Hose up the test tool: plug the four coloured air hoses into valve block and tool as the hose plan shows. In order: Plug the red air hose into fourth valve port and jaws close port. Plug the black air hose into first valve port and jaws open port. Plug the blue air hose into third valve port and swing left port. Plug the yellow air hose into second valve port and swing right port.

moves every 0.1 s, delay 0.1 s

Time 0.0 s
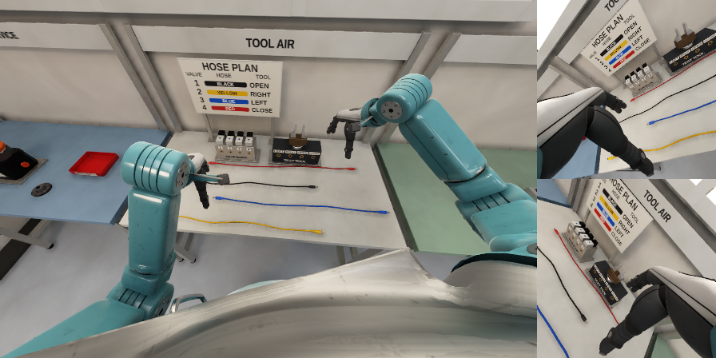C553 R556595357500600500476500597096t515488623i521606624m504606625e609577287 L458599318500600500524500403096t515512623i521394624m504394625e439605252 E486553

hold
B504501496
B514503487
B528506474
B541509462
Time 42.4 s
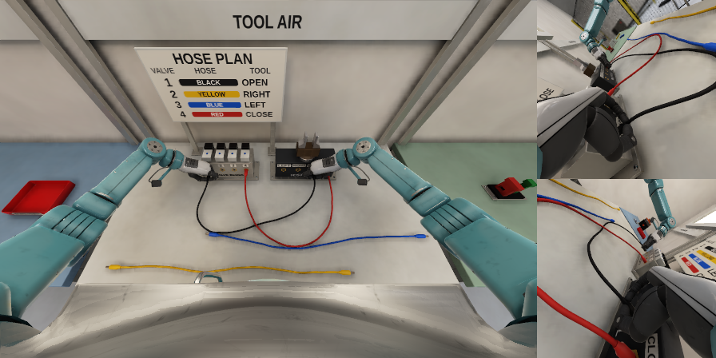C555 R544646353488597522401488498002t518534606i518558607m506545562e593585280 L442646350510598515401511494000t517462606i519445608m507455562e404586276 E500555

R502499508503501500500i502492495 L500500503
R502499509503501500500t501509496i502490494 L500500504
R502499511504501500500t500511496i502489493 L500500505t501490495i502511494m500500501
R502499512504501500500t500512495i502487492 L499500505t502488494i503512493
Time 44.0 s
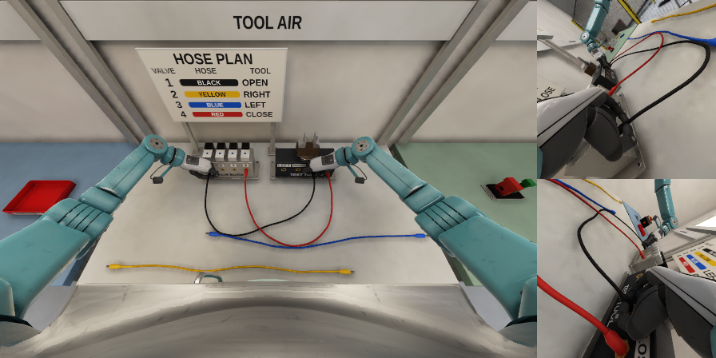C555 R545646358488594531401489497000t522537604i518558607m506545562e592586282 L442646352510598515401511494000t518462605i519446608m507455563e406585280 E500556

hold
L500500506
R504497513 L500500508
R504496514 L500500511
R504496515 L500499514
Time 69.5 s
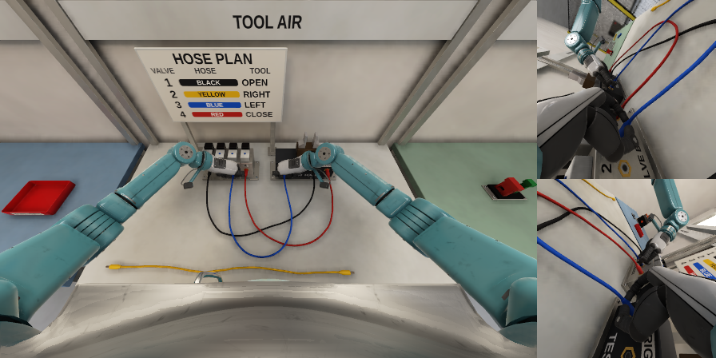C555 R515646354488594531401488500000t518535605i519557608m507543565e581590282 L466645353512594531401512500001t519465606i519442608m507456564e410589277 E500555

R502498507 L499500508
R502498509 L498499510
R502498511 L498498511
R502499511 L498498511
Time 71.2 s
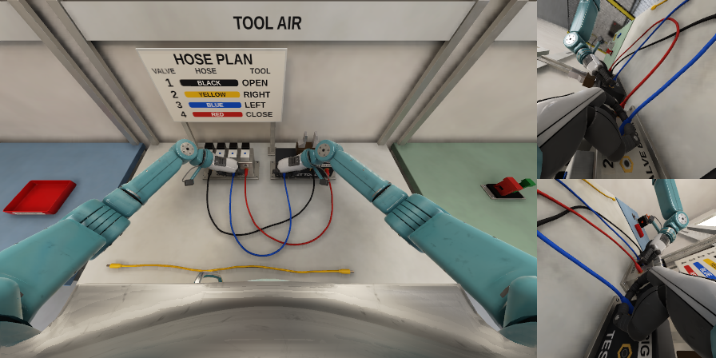C555 R515646357488595530401488499000t521536604i519558608m507544563e578589285 L466646357512594531401512501000t521464604i519442607m507455563e413588281 E500555

hold
hold
L497498514
hold
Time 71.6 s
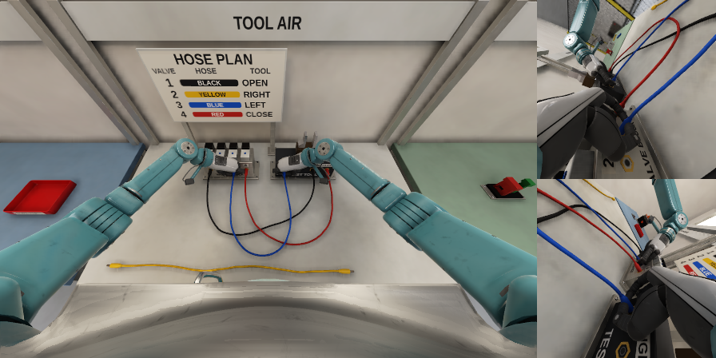C555 R515646358488595530401488499000t521536604i519558608m507544563e578589286 L466646358512594531401512501000t522463604i519442608m507455563e413588282 E500556

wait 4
R503499514
hold
R503499515
R504499516
R504499516
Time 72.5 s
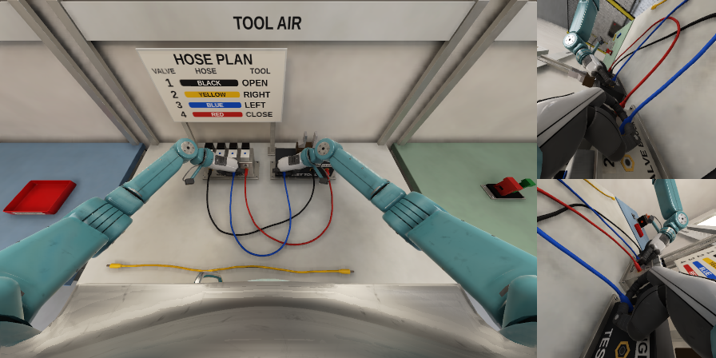C555 R515646358488594531401488499000t521536604i519558608m506544563e577589286 L466646357512594531401512501000t522463604i519442608m507455563e413588282 E500555

R504499516
hold
hold
hold
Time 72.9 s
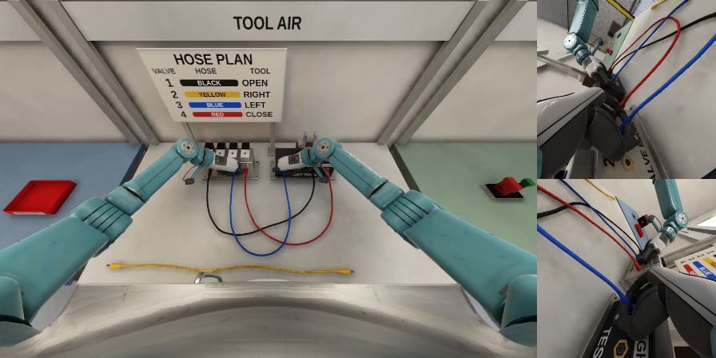C555 R515646359488594531401488498000t521536604i519558608m506544563e576589287 L466646358512594531401512501000t522463604i519442608m507455563e414588282 E500556

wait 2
R503499510 L498499508
R502499505 L499499504
R501500500 L500500499
R500500497 L500500496
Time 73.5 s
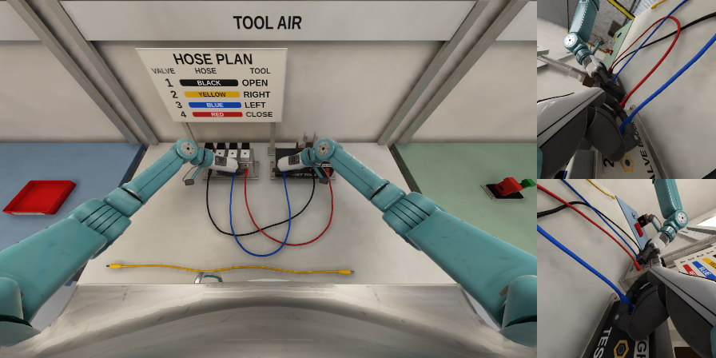C555 R515646357488594532401488499000t521536605i519558608m506544563e578589284 L466646356511594532401512500000t521464604i519442608m507455563e412589279 E500556

R500500497 L500500497
L501500497
R500500498
hold
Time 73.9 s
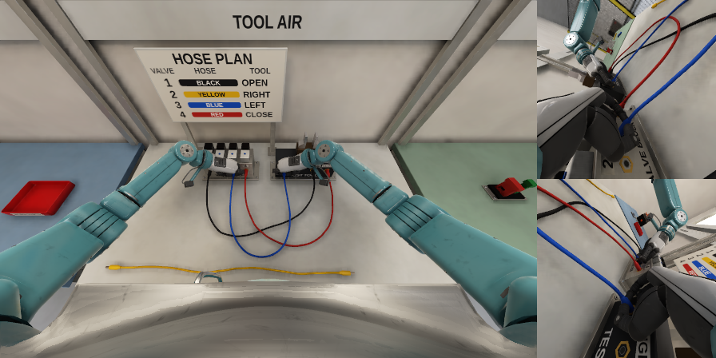C556 R515646356488594531401488500000t519536605i519558608m506544563e579590283 L466646355511594532401512500000t519464605i519442608m507455563e411589278 E500556

hold
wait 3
R500500499t501509496i502490495 L500500499t501492496i502510495
R500500501t501500500i500499500 L500500500t501500500i500501500
Rt500499500i500501500 Lt500501500i500499500
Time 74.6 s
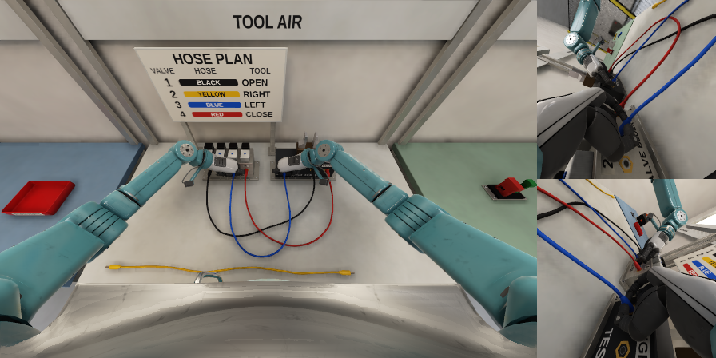C555 R515646357488594531401488500002t520535605i519559609m506544563e578589284 L466645356512594532401512500002t520465605i519441609m507455563e411589279 E500556

R500499500t499498500 L500499500t499501500i499499499
R500489498500501500500t499498500i499501499 L500490498500499500500t499502500i499499499e491495500
R501479493500503499500t499497501i499502499 L498479494500498500500t500503500i500498499e482493495
R508477481499508499500t499494501i499507499m500499504 L487477483499493501500t499507501i499494499m500501504
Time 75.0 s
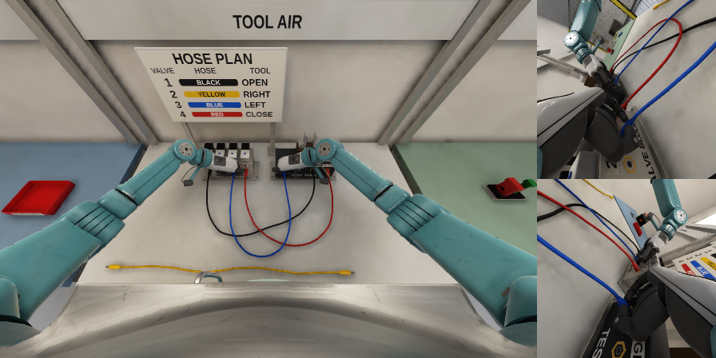C556 R516641355489594531401488502005t519533606i518560608m506544563e581589283 L466641354511594532401512498004t519467605i518439608m507455563e408587278 E500555

R514484470499514499500t499496500i499506499m500499507 L475483473499487501500t499505501m500502507
R518491465499518500500t499497500m500499507 L467490468499483500500t498503501i499497500m500501509
R518496464498518500500m500500506 L464496467498482500500
R519498464498518500500m500500504 L463499467498482500500m499499505
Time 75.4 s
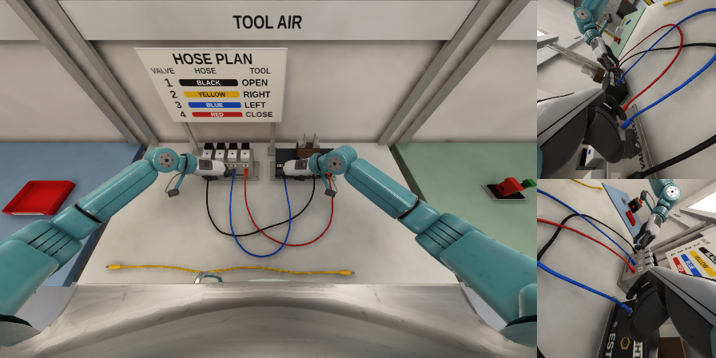C555 R523637342498595531404490525011t518528606i517566607m506543571e595592270 L453637342503595531403511476011t518472606i517434608m507457571e391585263 E500556

R519499465498519500500m500501503 L463499467498482500500
R519499465498519500500 L463499467498482500500
R519499465498519499500 L463500467498482501500m500500501
R519500465498519499500m500500501 L463500467498482501500
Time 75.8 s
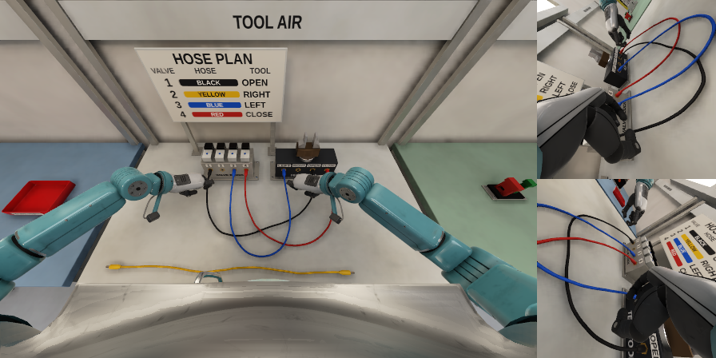C555 R533636325507596528416491553012t518528606i517566607m506544574e602596254 L435636326493596528415509448011t517472606i517434608m506457574e379578246 E500556

R519501465499519499500 L463500467498482500500
R519502465499518499500 L463502467498482500500
R519504465498518499500 L463504467498482501500e488477464
R520506466498519499500 L464506467498481501500
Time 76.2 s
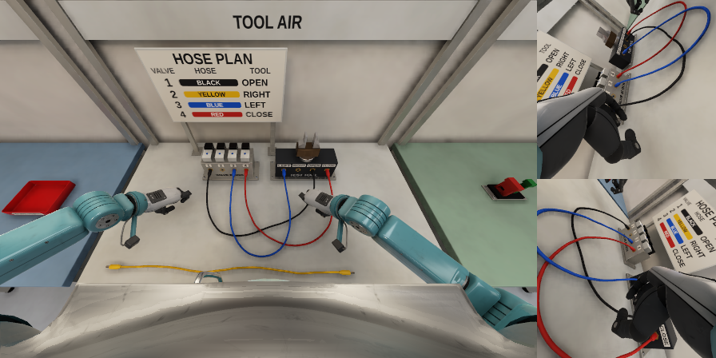C555 R540637312514596523431493572012t518528606i517566607m506544574e605598236 L421637314487596524429507430011t517472606i517434608m506457574e371566231 E500555

R519508466498519499500 L464509467498481501500
R518509466498518499500 L463510467498482501500
R518510466499518499500 L463511466498482501500
R519510466499519498500 L463512466498481501500
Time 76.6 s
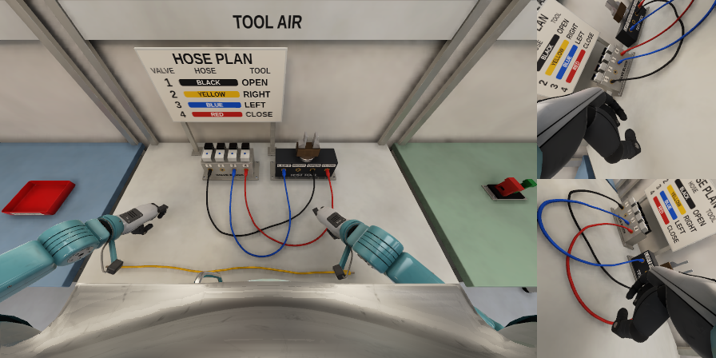C556 R549641295521597515456495589012t518528606i517566607m506544574e603597218 L403641298480597517452505412011t517472606i517434608m506457574e372562213 E500555

R519511465498519498500 L462512466498481502500
R518511466498518499500 L462511466498481502500
R518511466498518499500 L463511466498481501500
R518510466498519499500 L464511467498482501500
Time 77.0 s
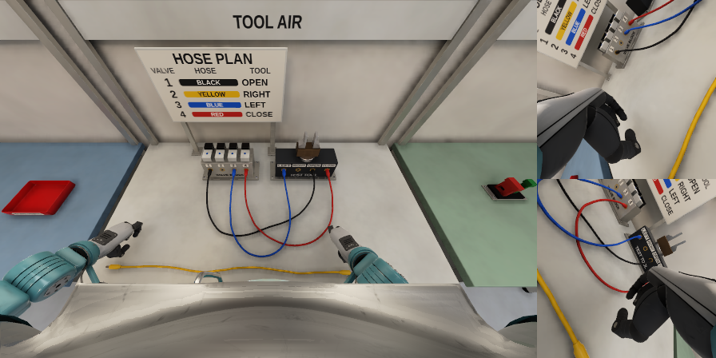C555 R558645280525597506481498598012t518528606i517566607m506544574e599593200 L387645283476597508478502402011t517472606i517434608m506457574e380564196 E500555

R518510467499518499500 L465511468498483501500
R515509472499515499500 L470510473498485501500
R512507479499511499500 L478507480499488501500
R507504489499506499500 L488503490
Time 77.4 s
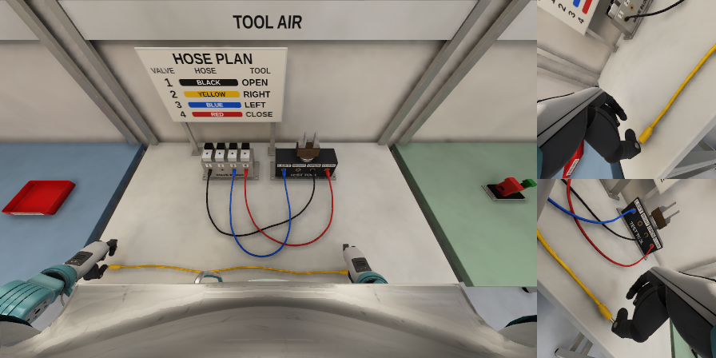C555 R564649269526597500501500600012t518528606i517566607m506544574e594587187 L376649273474597501498500400011t517472606i517434608m506457574e387565187 E500555

L496501497
hold
hold
hold
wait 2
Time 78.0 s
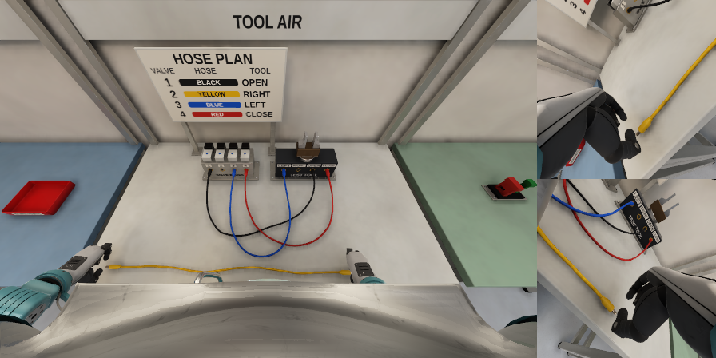C555 R564649269527596499502500600012t518528606i517566607m506544574e593587186 L376649272473596501498500400011t517471606i517434608m506457574e388565186 E500556

hold
R493512500 L507512500
R488522500 L512523500
R489522501 L510523499
R495517500 L505517499
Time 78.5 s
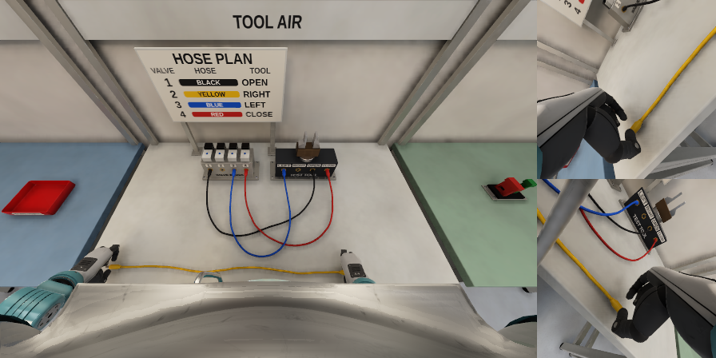C555 R560656269527596499502500600012t518528606i517566607m506544574e589590187 L379657272473596501498500400011t517471606i517434608m506457574e392571186 E500556

R499513500 L502512500499500500500
R500510500 L501510500
R500506500 L500506500
Ri500500501
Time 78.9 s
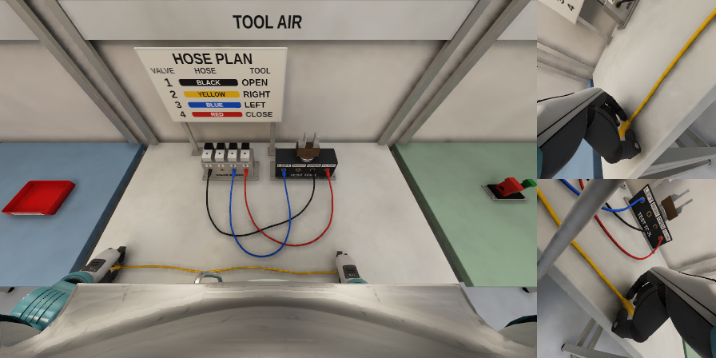C555 R560660269526596500502500600011t518528606i518565607m506544574e587591188 L379659273473596501498500400011t517471606i518435607m506457574e393574188 E500556

hold
Li500499501
Rt500500501i500500502
Rt500505500i500496501 Lt500495500i500504501
hold
Ri500496501
Ri500496501 Li500504501
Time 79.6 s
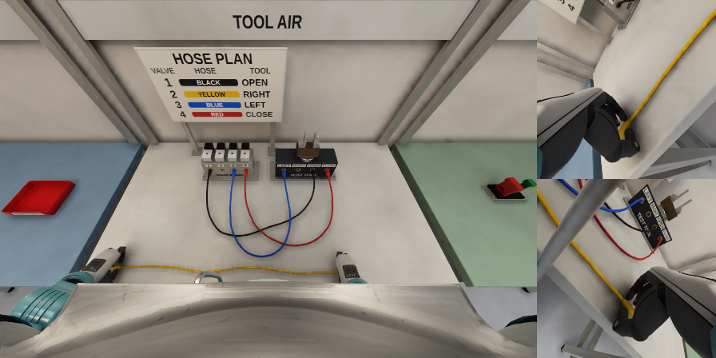C556 R560659269526596500502499600005t518532606i518562607m507544574e587591187 L379659273473596501498500400005t517467606i518438607m506457574e393574187 E500555

Ri500496501 Lt500499500i500504501
Rt500502501i500496501 Lt500499500i500504501
Rt500498500i500500501 Lt500499499i500502499
Rt501505497i501495497m500500498 Lt501492496i501507496m500500498
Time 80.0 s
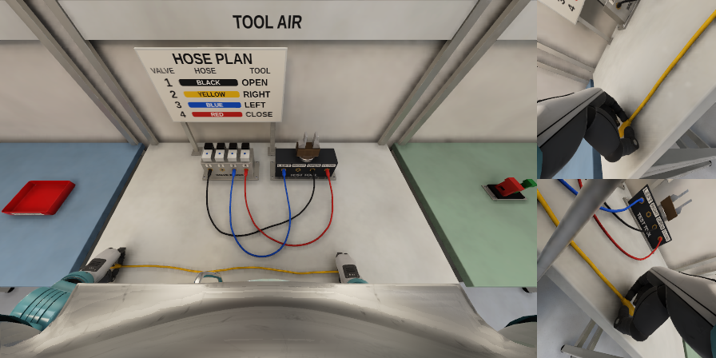C555 R560659269526596500502499600003t518533606i518559607m507544574e587591187 L379659273474596501498500400003t517467606i518441607m506457574e393574187 E500556

R500503498t501512494i502489494m500500497 Lt502486491i503513492m500500497
Rt502517491i503485492m500500497 Lt502485491i503514492m500500497
Rt502515492i503486493m500500497 Lt502484492i502515492m500500497
Rt502515492i503485492m500500497 Lt502485493m500500497
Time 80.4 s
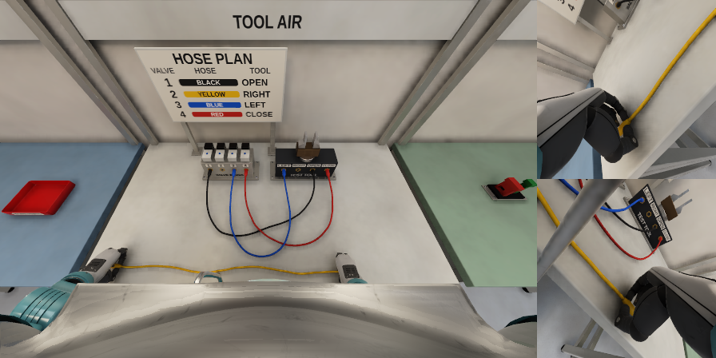C555 R560660269526596500502499600000t518536604i519558606m507544571e587591188 L380660273474596501498500400000t517464604i520442606m506457571e393574187 E500556

Rm500500497 Lm500500497
Rm500500497 Li501515492m500500497
Rm500500497
R500500500 L501501499m500500497
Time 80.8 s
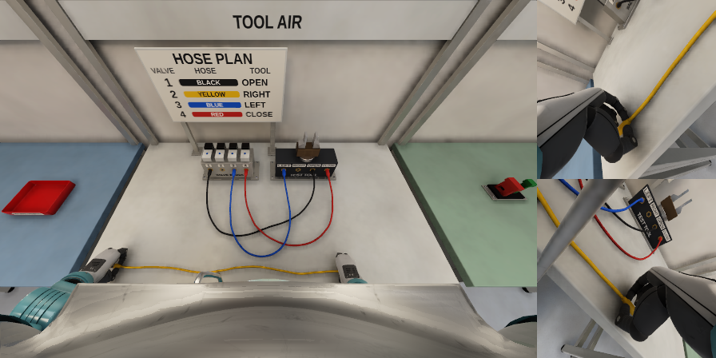C555 R560659269526596500502499600000t518536605i519558606m507544568e587591188 L379659273474596501498500400000t517464605i520442606m506456567e393574187 E500556

R500491503499498500500m500500497e508499504 L500492503500501500500
R500480509500495500500e515499508 L500480508500503500500t503485492m500500497
R499472518500490501500t501511494i502487493m500500497 L505471519500508499500t503489494i501512493
R497470526500486501500t501507497i502491496 L511469529500513499500t502493497i500508496m500499498
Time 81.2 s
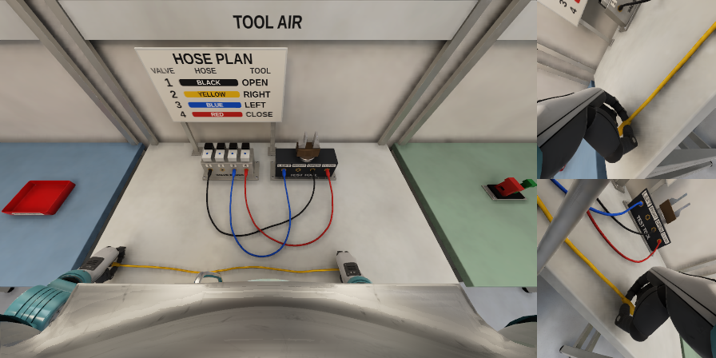C555 R560652273526597502494500600000t518536605i521558607m507544564e593591191 L380652277474597502492500400000t517464605i520442607m506456564e387569190 E500556

R495475531500483501500t500504498i499493496m500501498 L514472535500516499500t502495498i500507497m500499498
R495481532500482501500t502505498 L517477537500517498500m500499499
R495484532501482502500 L518480539501518498500i501506497
R495484532501482502500 L519481538501518498500e477482544
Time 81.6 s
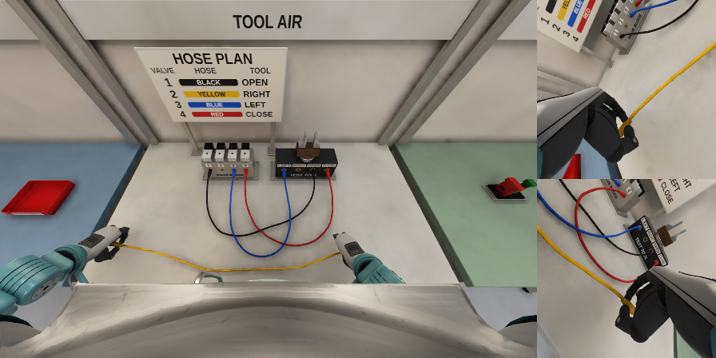C555 R557643286523597509469499595002t518535606i518558607m507545562e604593206 L387642292477597509468501405002t519465606i519442607m506455562e374559205 E500556

R495484532501482502500 L520482537501518498500e482484543
R495485531500482502500 L520483534500518498500e484479546
R495488526500485502500 L519488528500515498500e488480541
R496491520500488502500t500508496i501493497 L517492521501511499500e493485532
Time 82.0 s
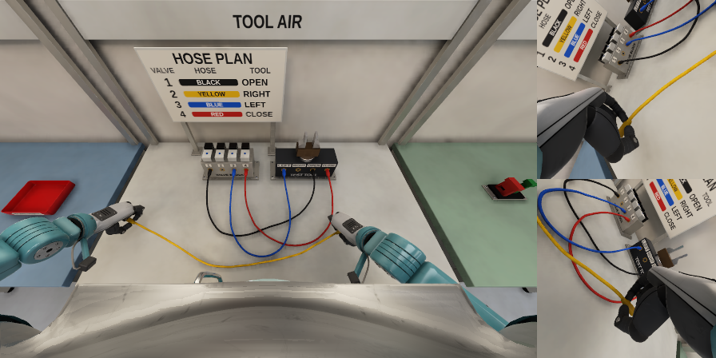C556 R555638298518597514448498586002t518534606i519558607m507545562e612591222 L395635305482597514448502415002t519465606i519442607m506455562e367551223 E500556

R496494516500490502500t500507496i501494497 L517494517501510499500e495483531
R496494516500491501500t501507497 L513495515501509499500e497485527
R496495515500492501500 L509496513500507500500e503516502
R495496512501493501500 L512498509500507499500e507534489
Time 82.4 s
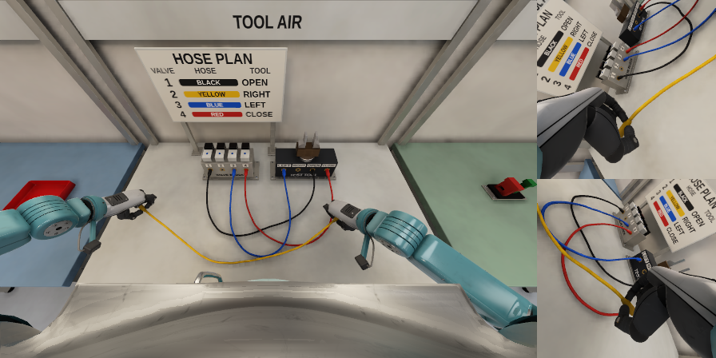C556 R553635306515598516437497577002t518534606i518558607m507545562e615589231 L400633313484597517436503423002t519465606i519442607m506455562e366549232 E500556

R495496510501494501500 L517498507500507498500t500492496i501507496e507530495
R496497510500494501500 L515498508500507499500t500493497i501506497e505519503
R496498512500493501500 L514498510500507499500
R493496516500490501500 L520498513500510499500
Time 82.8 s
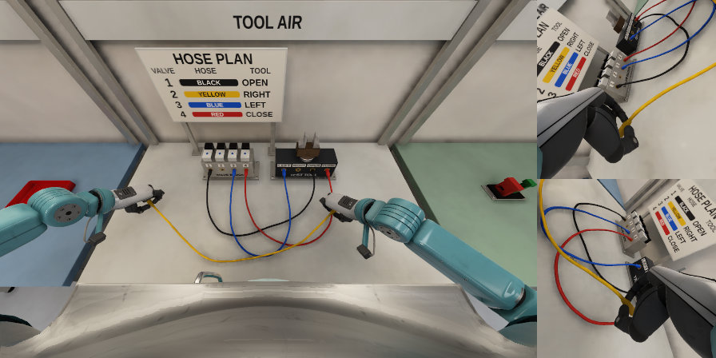C556 R551634310512598518429496571002t518534606i518558607m507545562e616588237 L407632316488598518429504430002t518465606i518442607m506455562e368559232 E500556

R488495523500486502500 L530498518501514498500
R484495529501483502500 L538498522501517498500
R482496531501482502500t500508496i501493496 L541497524501518498500
R481497530500481502500t501510495i502491495 L541498523501518498500
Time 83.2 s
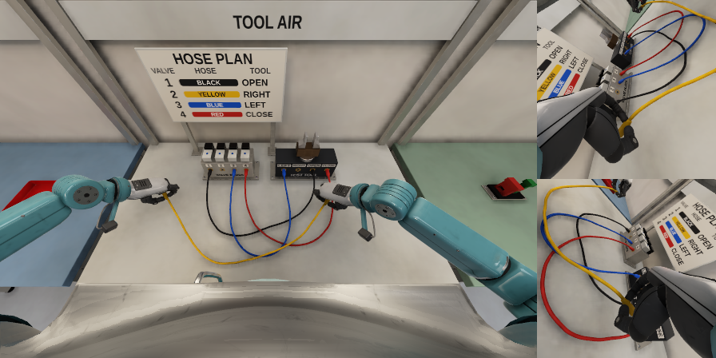C556 R546632321506598521416494554002t518534606i518558607m507545562e614587250 L420632324494598521416506446002t518465606i519442607m506455562e375573241 E500556

R481499529500481502500t501512494i502490494 L540501522501518498500t501491496i501508496
R482504527501482502500t502513493i503488493 L538506521500518498500t502490495i502510495
R483511525501482502500t502515492i503486492 L537512520500518498500t501491496i501508496
R484517522501482502500t502516491i503485491 L536518518501518498500t501490495i502510495
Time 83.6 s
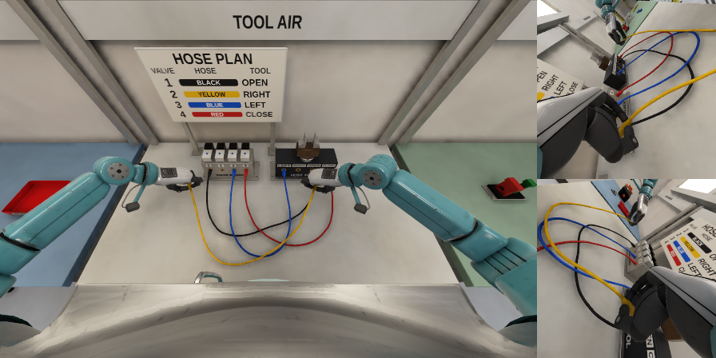C556 R538633333498598522405491530001t518535605i518558607m507545562e607587265 L437633333503598521405509470001t518465606i519442607m506455562e386583256 E500556

R485523520501481502500 L535523517501518499500t501488494i502511494
R487523516501483502500t502517491i504484490 L531522515501516499500t502486492i503513492
R490519513501487501500i503484490 L524517512501513499500t502484491i503514491
R494512508501492501500 L515511507501508499500
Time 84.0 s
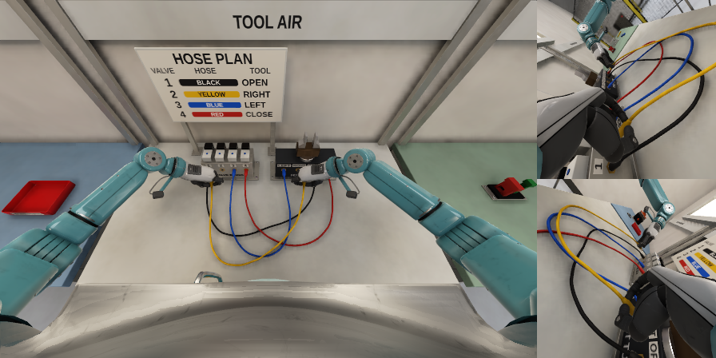C556 R531641340489597521401488505001t518536605i518558607m507545562e597589273 L452642340510597521401512495001t518465606i518442607m506455562e399589267 E500556

Lt502486493i503513492
Rt501512494i503487493 L501501500t501491496i502510495m500499499
R500500500500500499500t501508497i502491496m500501499 Lt500495498i501506497
Rt500506497i501492496m500501500
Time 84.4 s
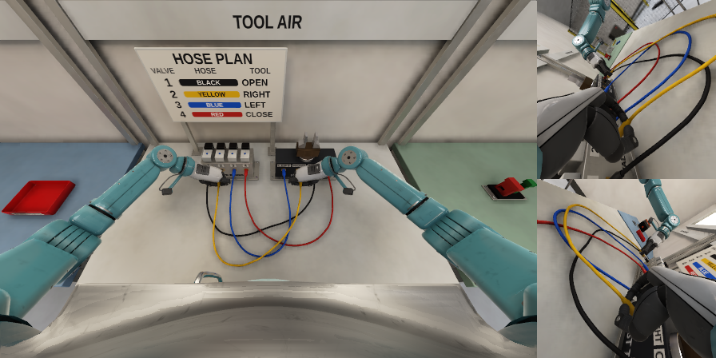C555 R530644342488597521401488500001t518535606i518558607m507545562e595589275 L454644342512597521401512500002t518465606i519442607m506455562e401589269 E500556

R500500500t500507497 Lt501494497
Rm500500501 Lm500500501
hold
hold
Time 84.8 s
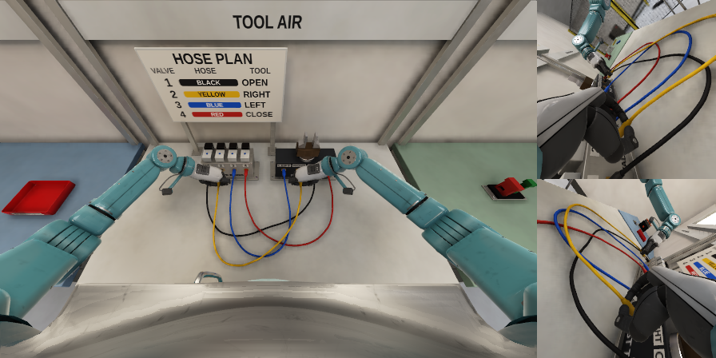C555 R530644342488597521401488500002t518535606i518558607m507546562e595589275 L454644342512597521401512500002t518466606i518442607m506454562e401589269 E500556

R501501500
hold
hold
hold
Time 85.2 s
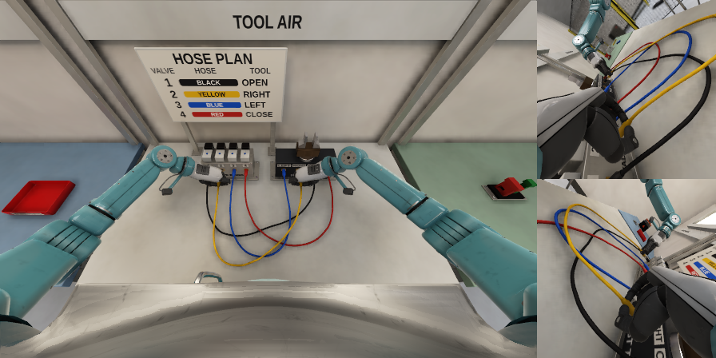C555 R530644342488597521401488500002t518535606i518558607m507545562e595589275 L454644342512597521401512499002t518466606i518442607m506454562e401589269 E500556

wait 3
R500501507 L500502507500501500500
R499503514 L501504514501502500500
R498505518501499500500 L501504518502502500500
R499504517 L501504517
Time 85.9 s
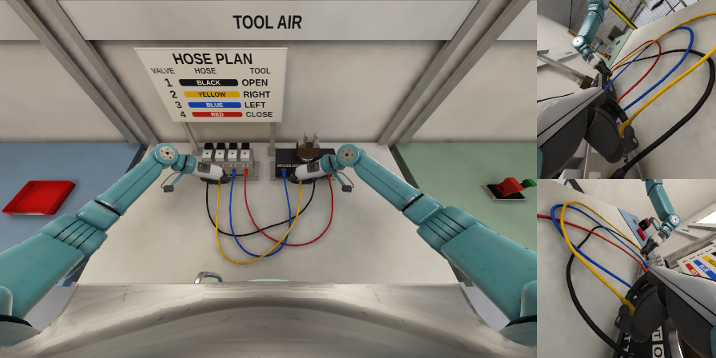C556 R530645347488597521401488499002t518535606i518558607m507545562e592589278 L454645347512597522401512502002t518466606i518442607m506454562e405589273 E500555

R499502512 L500502512501501500500
R500500508 L500501508
R501500506 L500500506
R501500506 L500500506
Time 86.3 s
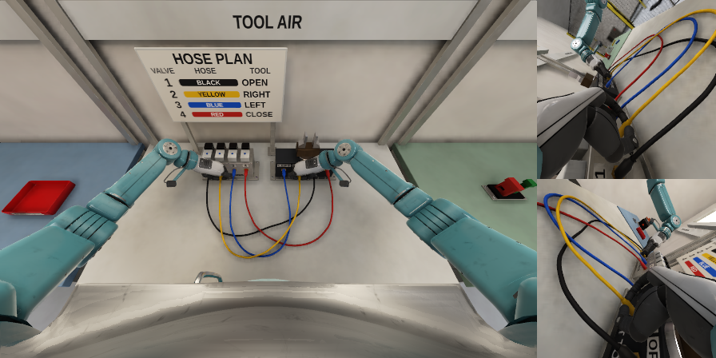C555 R530646351488597521401488499002t518535606i518558607m507545562e588588281 L454646351513597523401512503002t518466606i518442607m506454562e408588277 E500556

R500500507502500500500 L500500507501500501500
R500500507 L499499507502500501500
R501499508503500500500 L498499508503499500500t500492497i501507496
R502499510503501500500t501510496i502490495 L498499510503499500500t500490496i502509495
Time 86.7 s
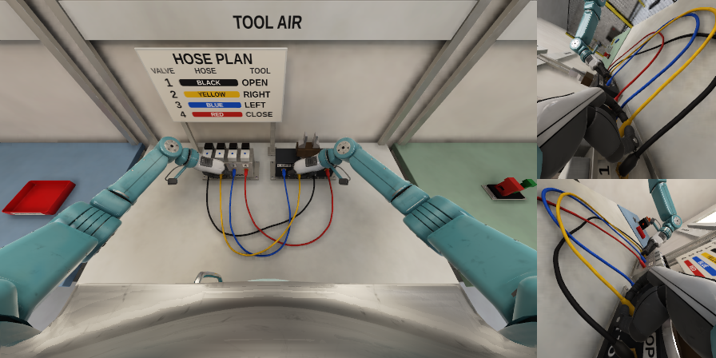C555 R530646353488596523401488498002t518535606i518558607m507545562e587588283 L454645353512596525401512503002t519466606i518442607m506454562e409588279 E500556

R503499512503501500500t501511495i502489494 L498500511503499500500t500489495i502510494
R503499512503501500500t501513494i503487493 L498500511t500488494i503512493
R503499513504501500500t500514493i503485491 L497499513503499500500t500486493i503514491
R503499514504501500500t500516492i504484490 L497499515503499500500t499485492i501515490
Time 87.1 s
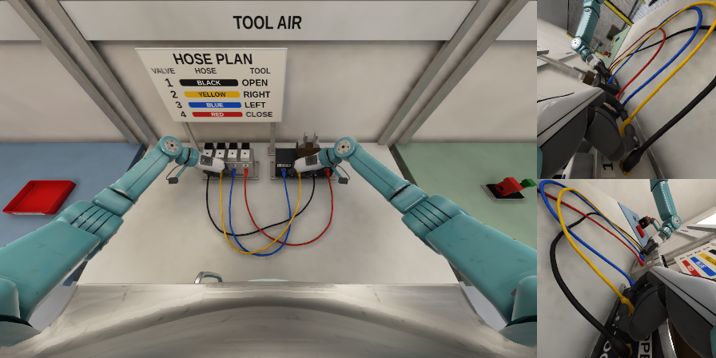C555 R530646356488595528401488498001t520536605i518558608m507545562e586588284 L454645356512595528401512503001t522464605i522442607m506454562e410588280 E500555

R504499516504501500500t500517490i504483489 L497500515503499500500
R504498518503502500500t500516491 L497500517503499500500t498485492i501515491
R504498517 L497499515
L496498513
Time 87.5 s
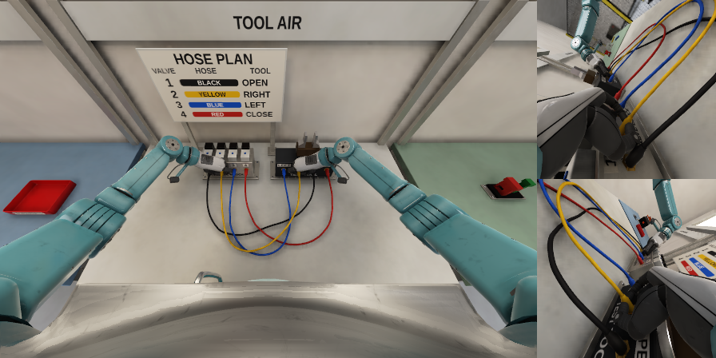C555 R530646358488595530401488498000t521537604i518559608m507545562e585588284 L454646358512595530401511503000t522463605i520441607m506454562e411588281 E500555

hold
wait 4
R503498508 L498499508501499499500
R502499503 L498499504
R502499499 L499500499
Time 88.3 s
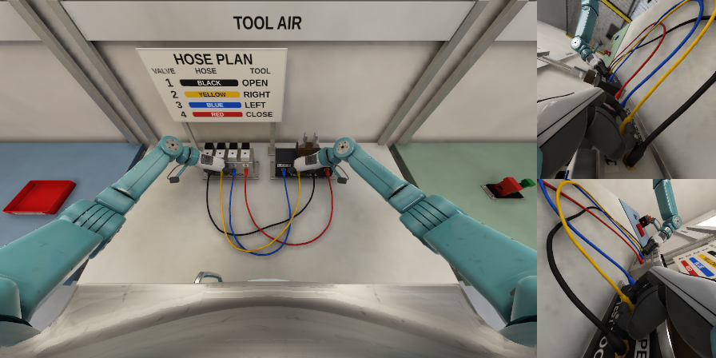C555 R530646357488594531401488498000t521537605i518559608m507545562e586588282 L454645357512594531401512503000t522463605i520441607m506454562e410588279 E500556

R501500495 L500500496
L500500496
Lt500488492i502515491
R500500497 Lt499490494i501512493
